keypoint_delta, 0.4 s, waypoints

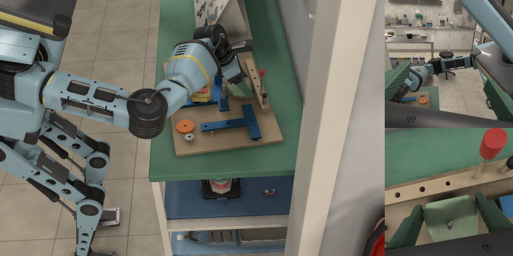R 101 945 1131, 49 87 6, 12 0 -99, 75. L -181 541 1382, -12 7 -99, -97 18 13, 110. Camera 990, -4 70 71, 100 6 0

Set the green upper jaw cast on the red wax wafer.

R490460500501500490499500510
